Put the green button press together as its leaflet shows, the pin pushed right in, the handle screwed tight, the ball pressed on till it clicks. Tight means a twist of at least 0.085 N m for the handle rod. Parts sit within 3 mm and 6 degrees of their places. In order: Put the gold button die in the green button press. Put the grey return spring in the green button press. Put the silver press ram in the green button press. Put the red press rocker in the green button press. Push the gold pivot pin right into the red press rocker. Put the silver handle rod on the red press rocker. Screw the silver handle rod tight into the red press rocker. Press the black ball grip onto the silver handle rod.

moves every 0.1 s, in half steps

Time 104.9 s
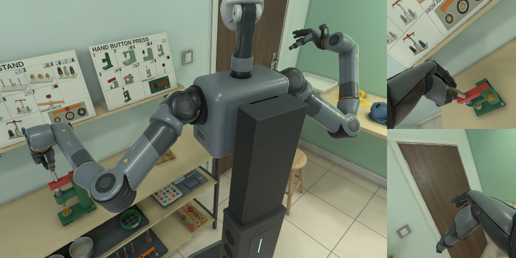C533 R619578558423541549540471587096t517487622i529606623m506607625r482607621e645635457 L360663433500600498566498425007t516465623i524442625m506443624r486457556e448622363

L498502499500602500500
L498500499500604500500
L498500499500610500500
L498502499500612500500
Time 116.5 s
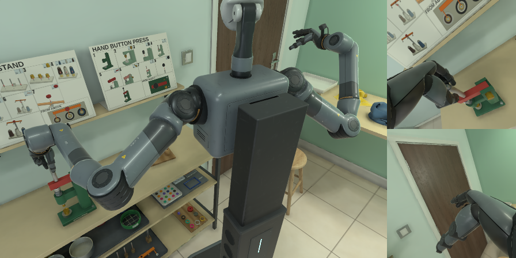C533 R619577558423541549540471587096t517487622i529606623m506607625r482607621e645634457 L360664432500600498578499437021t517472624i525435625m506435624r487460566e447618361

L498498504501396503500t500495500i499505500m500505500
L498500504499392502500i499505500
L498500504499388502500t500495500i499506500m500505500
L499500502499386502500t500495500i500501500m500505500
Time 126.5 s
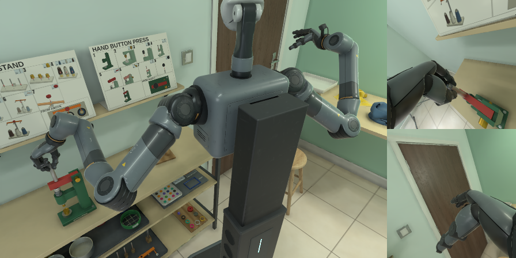C533 R619577558423541549540471587096t517487622i529606623m506607625r482607621e645634457 L360664433500600498600500508005t516463623i525438625m506445623r487460561e445632372

R499500502 L501500503500612500500t503483494r500500497
L501500503500610500500
L502500501502604501500i499513496m500504498r500499498
L502500501503602499500
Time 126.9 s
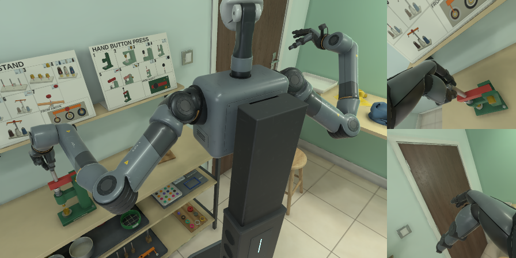C533 R619577558423541549540471587096t517487622i529606623m506607625r482607621e645634457 L360664432500600498575499434005t516463623i525438625m506445623r487459558e449623363

L502500501500600500500
L501500503500600500500r500499499
L502500505500606500500
L502500505500608500500
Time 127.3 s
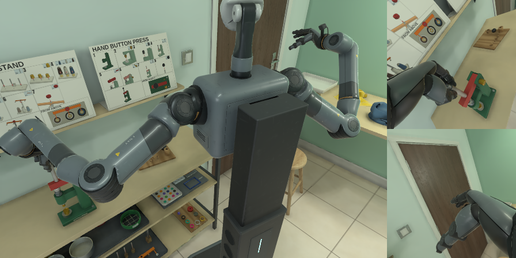C533 R619577558423541549540471587096t517487622i529606623m506607625r482607621e645634457 L360664432499600499507499400005t516464623i525439625m506446623r487458557e440618368

L502500505498610499500
L503502503498612499500
R503502503 L503502503498612499500
L505500502498606499500t503486495i499508497m500502499r500499499e443470588
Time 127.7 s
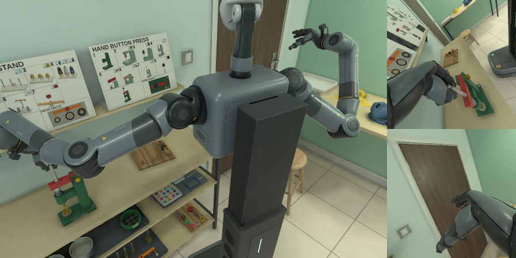C533 R619577558423541549540471587096t517487622i529606623m506607625r482607621e645634457 L360664433499600500431499428005t516465623i525440625m506446622r487458557e424613386

L504500502496568498500t501495499i500503499m500501500r500499500e466470557
L503500499496526498500t500499500i500499500m500499500r500501500
R503500499 Lt500501500i500498500m500498500r500501501
Lt500501499i500498500m500497500
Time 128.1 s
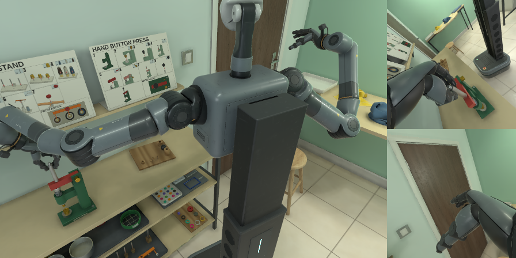C533 R619577558423541549540471587096t517487622i529606623m506607625r482607621e645634457 L360663433500600499417499444009t516467624i525438625m506445623r487458557e419610393

R500500500 Lt500501499i500497500m500497500
Lt500504499i500495500m500492500r500500501
Lt500505500i500497500m500491501r500501505
Lt501505501i500499500m500493502r500501505
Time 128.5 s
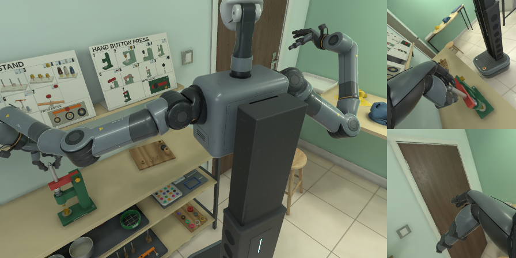C533 R619578558423541549540471587096t517487622i529606623m506607625r482607621e645634457 L360664433500600499418499443020t516471623i525434625m506437623r487459560e419610393

L501500498t501502501r500501506
L501500498500476500500r500501505
L500500500500430500500t500499500
L500500500500400500500r500500502e553498408
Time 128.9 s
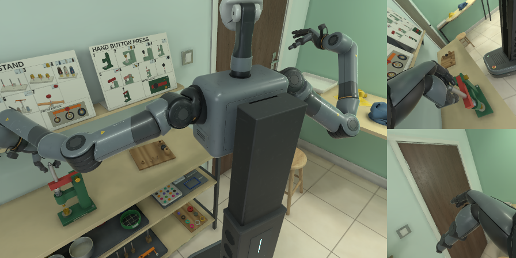C533 R619578558423541549540471587096t517487622i529606623m506607625r482607621e645634457 L360664433500600498441498419022t517473624i525434625m506435625r487460566e422610387

L502498496502390501500
R503500497 L503498497502388501500
L502498501502388501500
L500498504502392501500
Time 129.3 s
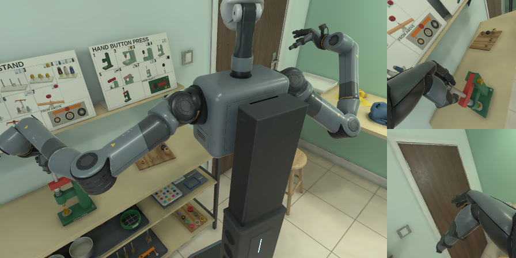C533 R619577558423541549540471587096t517487622i529606623m506607625r482607621e644634457 L360664432500600498520498402021t517472624i525434625m506435625r487460566e437610368

L500500504502398501500e560508450
R500500500 L501500503501402503500e555554475
L501498503501400503500e547584497
L500498504501398503500t500497500i500503500m500503500
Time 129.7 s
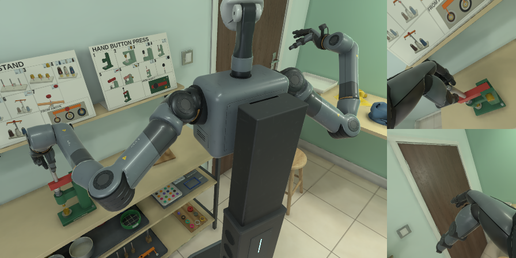C533 R619577558423541549540471587096t517487622i529606623m506607625r482607621e645634457 L360663432501600498582499442021t517472624i525434625m506435625r487460566e448619362

L498500504501396503500t500494500i500505500m500505500
L498502504499392502500m500505500
L498502504499388502500t500495500i500505500m500505500
R499500502 L499500502499386502500t500495500i500505500m500505500
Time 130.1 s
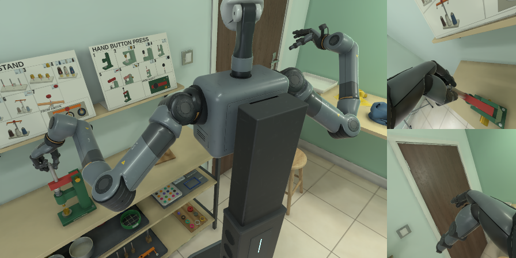C533 R619578558423541549540471587096t517487622i529606623m506607625r482607621e645634457 L360663433500600500598500520011t516467624i525440625m506441625r487460566e446628369

L497498501500388500500t501500500i500501500m500505500
L497498501498396499500t501495498i500502499m500502499
L499498502497434501500t502487496i500505498m500505497r500500498
L502498501497482501500t503479493i499508497m500507496r500500497
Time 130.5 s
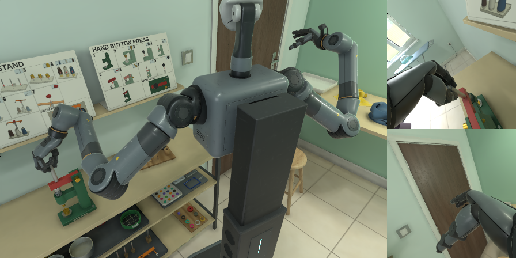C533 R619578558424541549540471587096t517487622i529606623m506607625r482607621e645634457 L360663433499600500570501572008t516466623i525441625m506442625r487460565e437635384

R501500498 L502500496498542499500t503480493i499509497m500508496e515480461
L502500496498588499500t503480493i499510497m500509496r500500497
L503500497500608500500r500500497
L501500498500612500500t502481493e553466427
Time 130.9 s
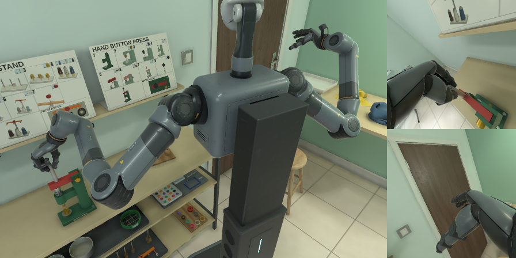C533 R619578558423541549540471587096t517487622i529606623m506607625r482607621e644634457 L360664433500600499599500516007t517464623i525441625m506443624r487460562e443630372

L500500500500610500500r500500497
R499500502 L499500502500610500500
L500500500502608501500
L501500498502604501500r500499498
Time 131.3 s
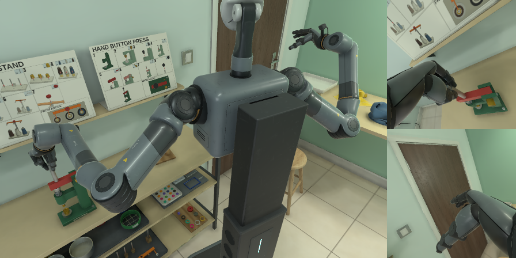C533 R619577558423541549540471587096t517487622i529606623m506607625r482607621e644634457 L360664433500600498580499440006t517464623i525441625m506443625r487460559e449621362

L500500500502602501500
L497500501500602500500
L499500502500602500500r500499499
L499500502500608500500
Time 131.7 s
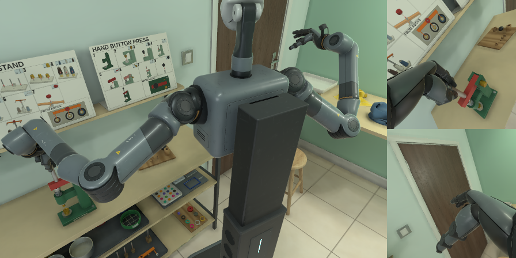C533 R619577558423541549540471587096t517487622i529606623m506607625r482607621e644634457 L360664432499600498515498401006t517465623i525441625m506443625r487458557e441616366

L499500502500612500500
L498500504500612500500
L500500504498612499500
L501500503498612499500t502482493m500508496r500499499
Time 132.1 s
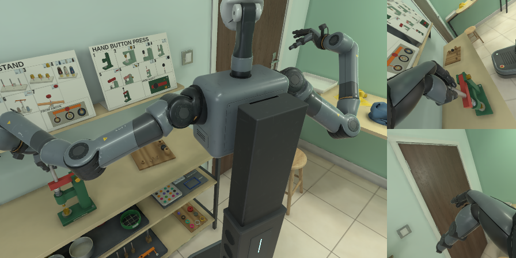C533 R619577558423541549540471587096t517487622i529606623m506607625r482607621e644634457 L360664432499600499437498422006t516465623i525442625m506443624r487458557e426613383

L501498503498584499500t501491497i500504498m500504498
L501498503498542499500t500499500i500499500m500499500r500501500e479484537
Lt500501500i500498500r500501501
Li500498500m500498500
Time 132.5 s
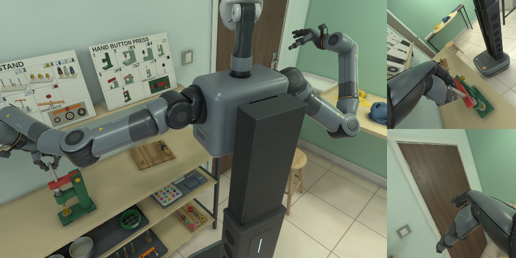C533 R619577558423541549540471587096t517487622i529606623m506607625r482607621e644634457 L360664433499600499418499443011t516468624i525440625m506442625r487458557e420610393

Lt500501499i500497500m500497500
R499500502 L501500498t500502499i500496500m500496500
Lt500504499i500495500m500493500r500501504
Lt501504500r500501505
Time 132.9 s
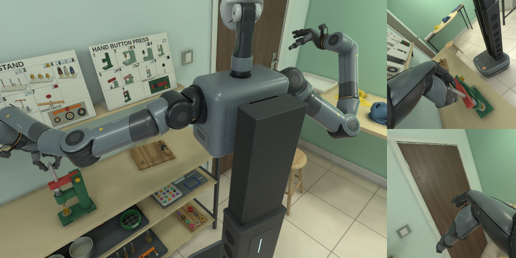C533 R619578558423541549540471587096t517487622i529606623m506607625r482607621e645634457 L360664433499600499418499443019t516471623i525436624m506436624r487459559e420610393

Lt500502500r500502506
L500500500500472500500m500499500r500501505
L500500500500426500500r500500504
L501500498503398499500
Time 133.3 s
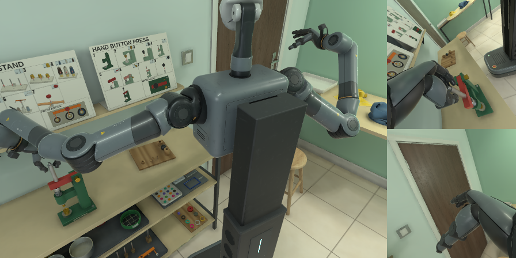C533 R619578558423541549540471587096t517487622i529606623m506607625r482607621e645634457 L360664433499600498442498418022t516472623i525434624m506434624r487460566e423610387

L502498496503388499500e567504401
L502498496502388501500r500500501
L502498501502388501500
R501502503 L501498503502390501500
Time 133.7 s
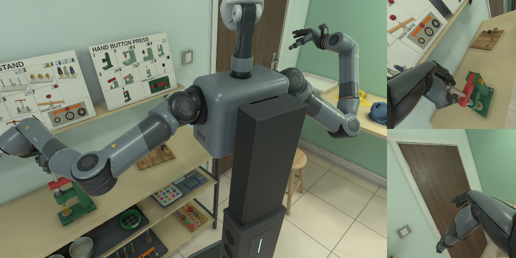C533 R619577558423541549540471587096t517487622i529606623m506607625r482607621e645634457 L360664432500600498522498403022t516472623i525434624m506434624r487460567e437611367

L501500503502396501500e563520454
R500500500 L501500503502398501500e558574482
L500498504503396503500e544588505
L500498504501394503500t500497500i500504500m500504500
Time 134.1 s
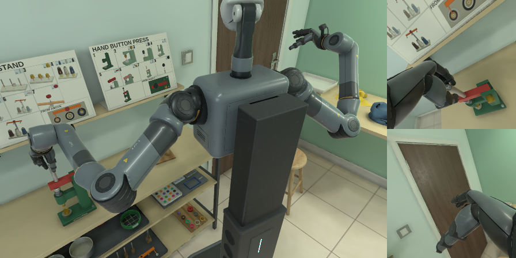C533 R619577558423541549540471587096t517487622i529606624m506607625r482607621e645635457 L360664432501600499584499446021t516472623i525435624m506434624r487460567e449621362

L500500504499392502500m500505500
L498500504499388502500t500497500i500504500m500505500
L497500503499388502500t500497500i500501500m500505500
L497500501499388502500t500497500i500499500m500505500
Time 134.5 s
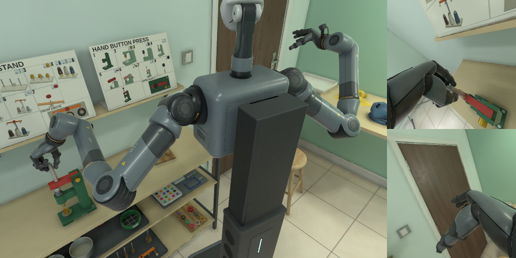C533 R619578558423541549540471587096t517487622i529606624m506607625r482607621e645634457 L360663433500600500597500526013t516468623i525438625m506440625r487460567e445630371

L498500499500388500500m500501500
L500498500498406499500t500497501m500499500
R499500502 L500498500496448500500t501498499i500502499m500502499
L501498498497500501500t502487496i499508498m500508497r500500498
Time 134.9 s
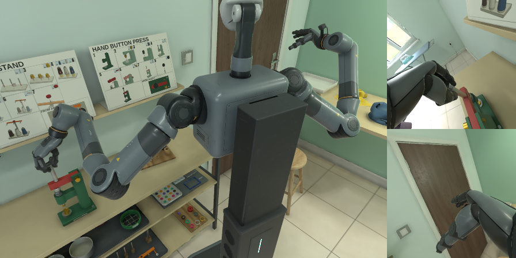C533 R619578558423541549540471587096t517487622i529606623m506607625r482607621e645634457 L360663433499600499570501571010t516466623i525438624m506442624r487460567e437636385

L502500496500558500500t503477490i499513496m500513494r500500497e524478447
L502500496500596500500t503476490i499512496
L502500496500610500500t503475489i499513495m500510495r500500497
L501500498500612500500t503475489i499514495r500500497e547462431
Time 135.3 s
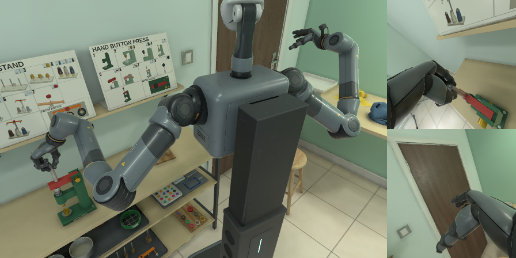C533 R619577558423541549540471587096t517487622i529606624m506607625r482607621e645634457 L360664433500600499600500510005t517464622i525439624m506446623r487460563e445631372

R500500500 L501498503500612500500t503474489i499515495m500511495
L501498503500612500500i499516494r500500497
L499500502502606501500
L502500501502602501500
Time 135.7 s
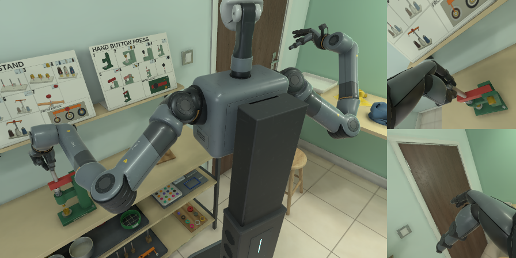C533 R619577558423541549540471587096t517487622i529606623m506607625r482607621e645635457 L360664432500600498576499435004t516463622i525439624m506446623r487460560e449622362

R501502503 L502500501500602500500r500499497
L501500503500602500500
L500500504500604500500
L500500504500608500500
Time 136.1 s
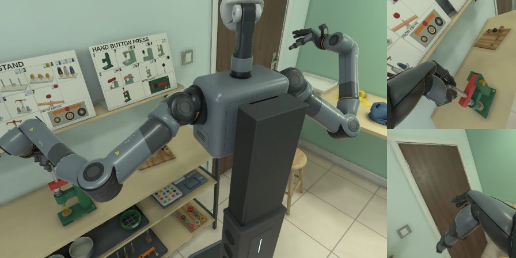C533 R619577558423541549540471587096t517487622i529606623m506607625r482607621e644635457 L360664432499600499508499400004t516464623i525440624m506447623r487459557e440617367

L503500503500612500500t504474488m500510495r500499499
L503500503498612499500
L503500503498612499500
L503500503498606499500
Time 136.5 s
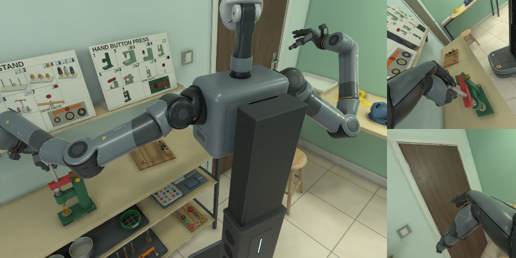C533 R619577558423541549540471587096t517487622i529606623m506607625r482607621e645635457 L360664433499600500431500427004t516464623i525440624m506447623r486458556e424613385

L504498502498570499500
L504498502496528500500
R503500499 L503500497
hold
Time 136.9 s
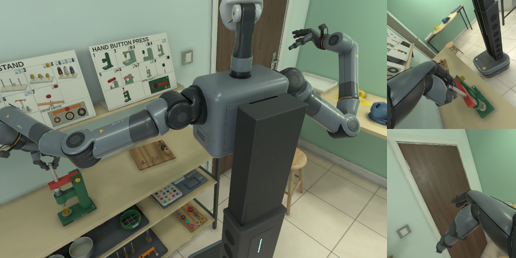C533 R619577558423541549540471587096t517487622i529606623m506607625r482607621e645635457 L360664433499600499417499444004t517464623i525440624m506447623r486458556e420612394

hold
L502500501500498500500
L502500501500522500500e489482515
L504502502497566501500e474460543
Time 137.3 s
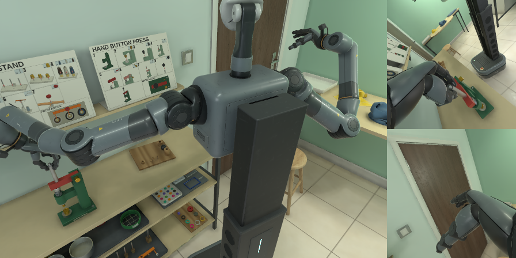C533 R619577558423541549540471587096t517487622i529606624m506607625r482607621e644634457 L360664432499600499411499455004t517464623i525440624m506447623r486458556e419610395

L501500503497572501500e477462547
R503502503 L501500503498540499500
R502500501 L502500501t501473488m500507496
hold
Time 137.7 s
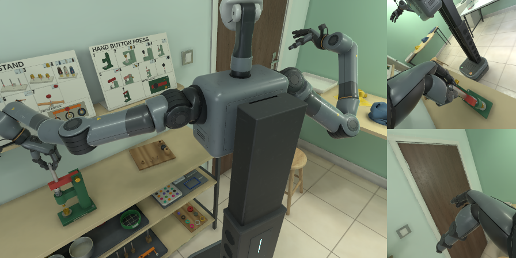C533 R619578558423541549540471587096t517487622i529606623m506607625r482607621e644635457 L360664433500600499402499480004t518464623i525439624m506449623r486458556e416605401

hold
L504500502
hold
L501500503500508500500
